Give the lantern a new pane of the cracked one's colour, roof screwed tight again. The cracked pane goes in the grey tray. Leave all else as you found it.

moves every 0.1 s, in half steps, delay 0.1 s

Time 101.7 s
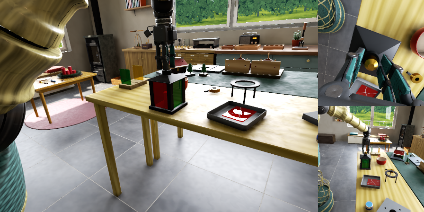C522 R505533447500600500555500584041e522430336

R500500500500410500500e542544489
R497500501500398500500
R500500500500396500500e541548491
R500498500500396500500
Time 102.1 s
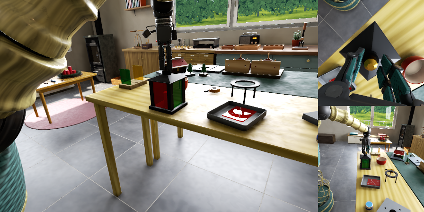C522 R505533447500600500496500600041e529438335

R500500500499398502500e534544494
R498500499500398500500
R498500499500398500500e528540497
R497498501500396500500
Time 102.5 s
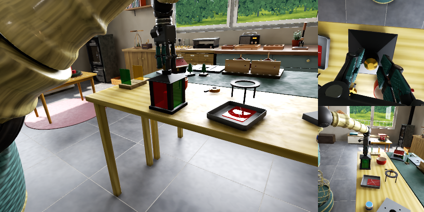C522 R505533447500600500421500562041e538449333

R500500500500396500500e523538499
R499500502500396500500
R498500499500396500500e519534500
R498500499500396500500
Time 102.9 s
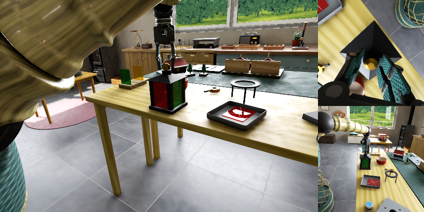C522 R505533447500600500400500499041e541455333

R498500499498396499500e516532501
R500500500498398499500
R500500500500398500500e514528503
R497498501500396500500
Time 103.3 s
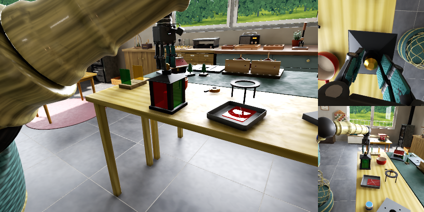C522 R505533447500600500429500429041e545461334

R498500499500396500500e512526502
R498500499500396500500
R500500500500398500500e510526501
R498498499500398500500
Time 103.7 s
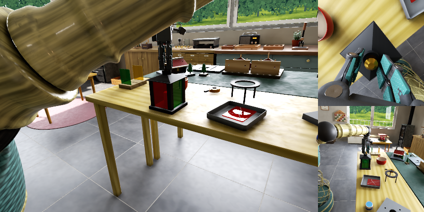C522 R505533447500600500509500400041e548468334

R497500501500398500500e509524503
R497500501500408500500
R500500500500426500500
R500500500500454500500
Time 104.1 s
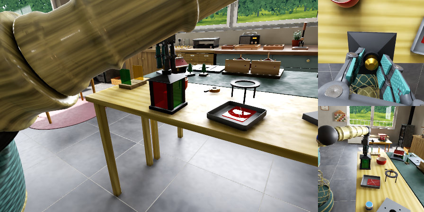C522 R505533447500600500566500425041e549471334

R498498499500480500500
hold
hold
R500500500500502500460
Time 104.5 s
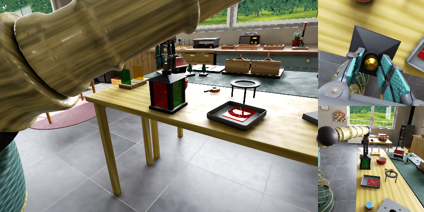C522 R505533447500600500581500441041e550472334

hold
hold
hold
hold
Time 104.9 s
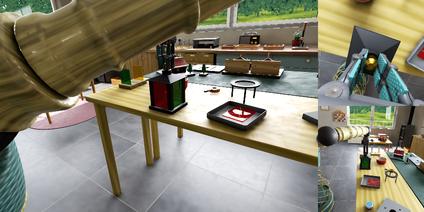C522 R505533447500600500580500440025e550472334

R497500501500518500500
R497500501500546500500e497496501
R497500501500572500500
R498500499500592500500e494484500
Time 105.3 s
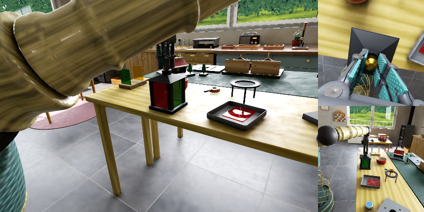C522 R505533447500600500565500424024e549470334

R498500499500602500500
R498500499500606500500e492480499
R497500501500606500500
R497500501500608500500e490478499
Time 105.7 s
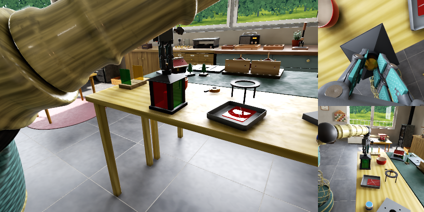C522 R505533446500600500505500400024e548467334

R497500501500608500500
R497500501500608500500e488474498
R497500501500608500500
R497500501500608500500e485472499
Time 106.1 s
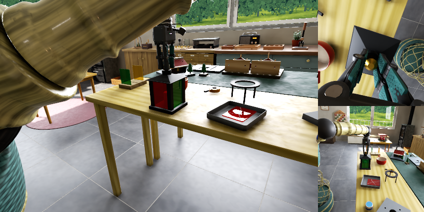C522 R505533446500600500431500427024e545462334

R497500501500608500500
R497500501500608500500e484470499
R497500501500608500500
R499500502500608500500e480468502
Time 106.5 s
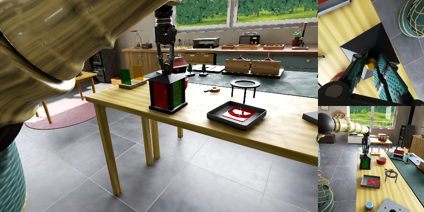C522 R505533446500600500400500509024e540453333

R499500502501608498500
R497500501501608498500e476464502
R497502501501608498500
R499504502500608500500e471460505
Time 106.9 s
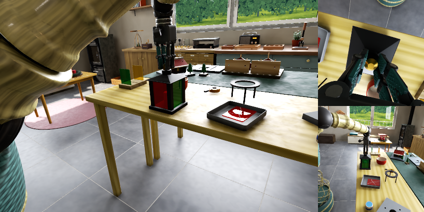C522 R505533446500600500437500578024e535445334

R499508502500600500500e472464507
R500510500500586500500e472468507
R500512500500572500500e474472508
R498512499500560500500e480478508
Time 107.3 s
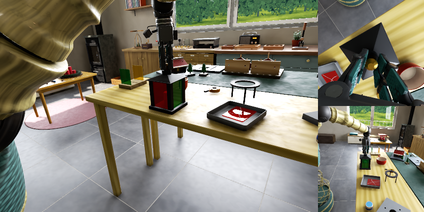C522 R505533447500600500501500600024e529438335

R498512499498548499500e482482509
R498512499498542499500e484486509
R497512501500530500500
R498512499500516500500
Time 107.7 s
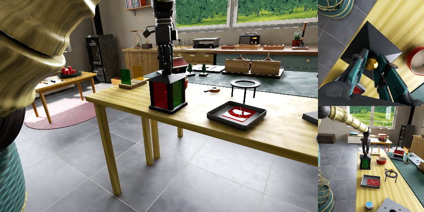C522 R505533447500600500530500596024e527435335

hold
hold
R498512499500506500525
hold
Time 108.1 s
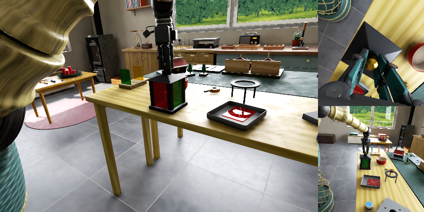C522 R505533447500600500534500594025e526434335

hold
hold
R500494500
R499482502
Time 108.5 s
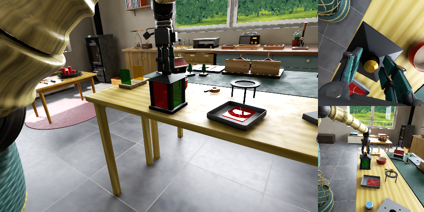C522 R505535447500600500536500593049e526434336

R499466502
R498448499e494488485
R498434499e493486483
R500430500e489484484
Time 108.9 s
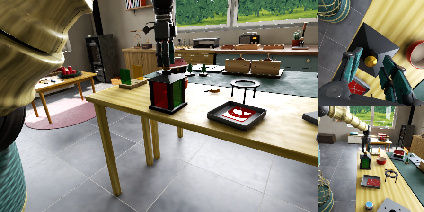C522 R505528447500600500536500593049e525433334

R499434502e487484487
R497448501e491488490
R498464499
R500484500
